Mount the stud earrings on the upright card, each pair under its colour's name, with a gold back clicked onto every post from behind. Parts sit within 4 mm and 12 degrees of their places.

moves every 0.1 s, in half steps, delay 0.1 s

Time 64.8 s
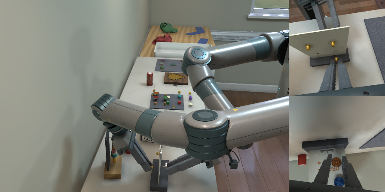C528 R521666430413548496490474404028e552595502 L506667431551586495490500401008e539596384

R494500502 L513496501
R492498502 L513498501
R493498504 L511498501
R490498503
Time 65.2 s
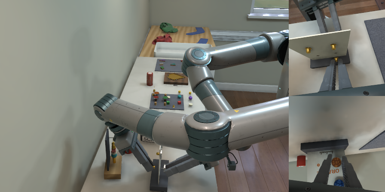C528 R520668429413548496490474404028e552595502 L507667431551586495490500401008e540596383

R490498503 L506498500
L506498500
hold
hold
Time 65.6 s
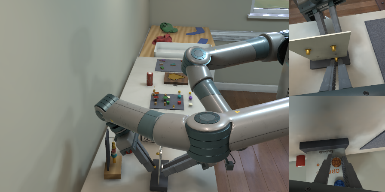C528 R518668429413548496490474404028e552595502 L508667431551586495490500401008e540596382

hold
R501498502 L504496501
R499498502 L506498500
R497498503 L508498500
L509498502
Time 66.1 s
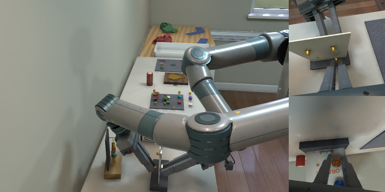C528 R518668429413548496490474404028e552595503 L509667431551586495490500401008e540596381

R497496503 L511498501
L515498500
R495498504 L516498500
R492498502 L518498499
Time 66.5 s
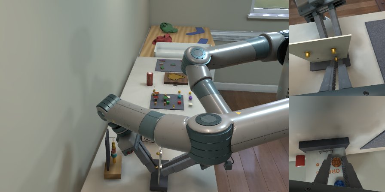C528 R517667430413548496490474404028e551595503 L510667431551586495490500401008e541596380

R492498502 L516498500
R491498505 L517496502
R489496505
hold
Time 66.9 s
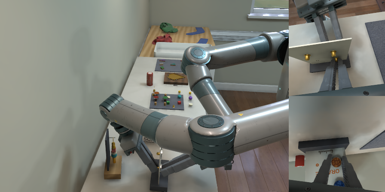C528 R517668429413549496490474404028e551595503 L511667430550587495490500401008e541596378

R493496506 L509498502
R499498504 L505500503
R503498503 L501500504
R505498503 L499500502
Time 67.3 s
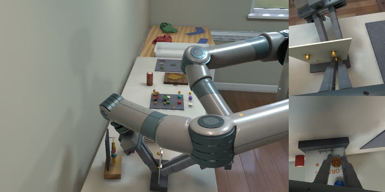C528 R517667429413549496490474404028e551595503 L511666431550586495490500401008e541596378

hold
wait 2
R502498501
hold
hold
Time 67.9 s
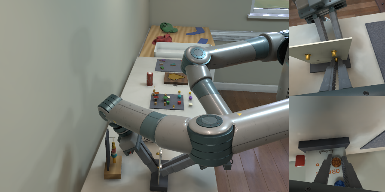C528 R516668430413549496490474404028e551595503 L511667431551586495490500401008e541596379

hold
R502498501500500500510 L501498502500500500514
R502498501500500500508
hold
hold
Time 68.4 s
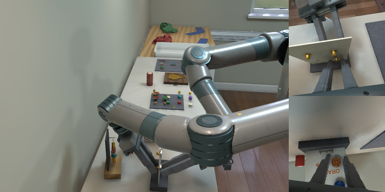C528 R516668430413549496490474404036e551595503 L511667431552586495490500401022e541596380

hold
R515496502 L492494502
R530496502 L480492503e489490528
R540484524499502498500 L471482514500504506500e487470535
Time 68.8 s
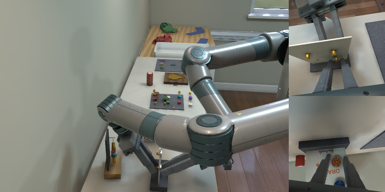C528 R517668430413549496490474404036e551595503 L510667431551586495490500401022e541596380

R541472557498500492500 L471470529501508512500e488460532
R536460594498500486500 L475454544501512520500
R533458619497498480500 L481446559503514526500
R529462633496498476500 L486438570504518530500
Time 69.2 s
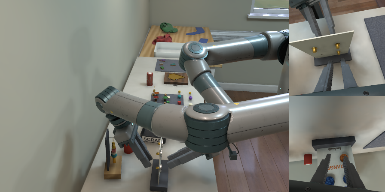C528 R523664439415553495489474404036e550592508 L505662435545589494485500401022e539591384

R524470641494498472500 L493432579507520533500
R521480644493498469500 L501428585508522537500
R518488647493498467500 L507424592511522540500e502444506
R514494648492498465500 L516424595514524542500e504442505
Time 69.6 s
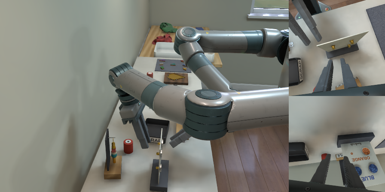C528 R527659461424565492486473405036e546584533 L504652448527596493474500403022e538583386

R512498648494498462500 L525426599516524541500
R511498646493498460500 L535430602516524541500
R511500644495498458500 L541436605518524541500e499476513
R509500645495500458500 L547444609519524540500
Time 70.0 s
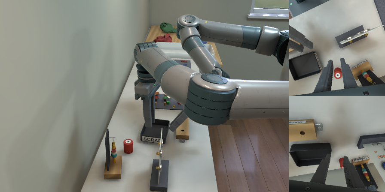C528 R529659485440579489482473406036e551577566 L507640464502600498462499408022e539574386

R507502643494500456500 L552454612521522540500
R505502644494500456500 L553470616523520539500
R502500643494500454500 L554484620523520539500
R500496643494500454500 L554504626525518539500
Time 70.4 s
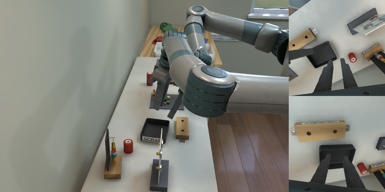C528 R529660508461591486476475406036e566572594 L515633482480597511451499413022e539571390

R496494642495500454500e583484589 L551522631525516537500
R493492641495500454500 L547538632527512536500
R490492638495500454500 L543548631526510534500e482554594
R490494638495500452500 L540556628526508534500e486562599
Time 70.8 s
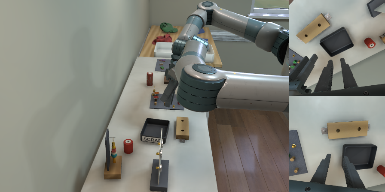C528 R528659532485597483469479407036e580569611 L523637503461589526444499417022e536574400

R488496636495498454500 L535558627526506532500
R486502637496498455500 L535562625526504532500
R484506637497498457500 L532564624523502531500
R484514635497498459500 L532566622523502529500e511590615
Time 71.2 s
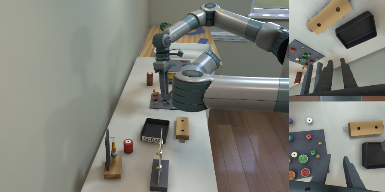C528 R526659555511597480465485408036e586572617 L528647524447576538441500419022e534585417

R482522631499498461500e463536471 L532566622520500528500e520590617
R482530623501498465500e451538459 L531568620520500526500e531590618
R482532615502496468500e442540450 L531566618517498524500e539590618
R485534602503496472500e441546446 L531566612516496520500e546586612
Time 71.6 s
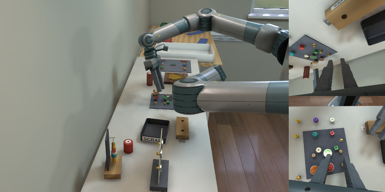C528 R522663577532592478463491408036e582578614 L533658545437563546441500419022e537599437

R487532587504494476500 L529564604514496519500e550578605
R493526564507494481500 L523552583510498514500
R495518541509494487500 L516536558505498511500
R500510521 L509518531
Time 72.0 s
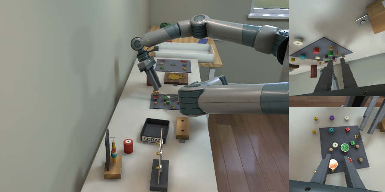C528 R520668591545587479464496407036e573585606 L537668562431553549443500418022e544612455

R500502506
R502498501504498499500
hold
R501498498
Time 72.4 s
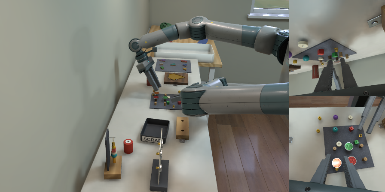C528 R520669593547586482466499406036e571587603 L538670564429551549443499418022e547615459

hold
hold
L501498498
R503496495 L501498496
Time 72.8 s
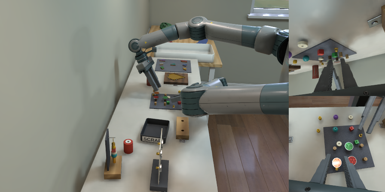C528 R520669593547586483466500406036e571587603 L538670564429551549443499418022e547615459

R502496493 L500498494
hold
hold
L501498496
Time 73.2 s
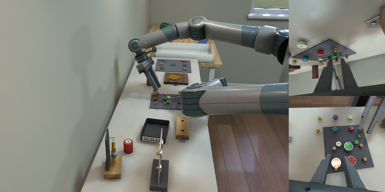C528 R520669592547587483466500406036e570587603 L538670564429551549443499418022e547615458

R503498497
hold
hold
hold
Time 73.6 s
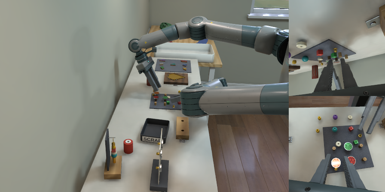C528 R520669592547587483466500406036e571587603 L538670564429551549443499418022e547615458

hold
R503506497 L501510498
R503514497 L503520497
R503522497 L503532495e506520500
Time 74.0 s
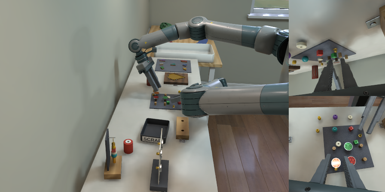C528 R520670592547587483466500406036e571587603 L538671564429551549443499418022e547615458

R503524497 L501532498e506520500
R503520497 L501526498e504514499
R503514497 L501518498e504512499
R503506497 Le502506499
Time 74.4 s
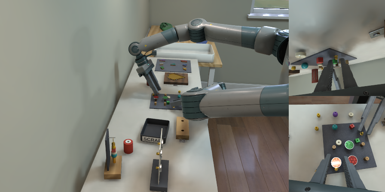C528 R520674592547586483466500406036e570589602 L538676563429551549443499418022e548618458

hold
L501500498
hold
hold
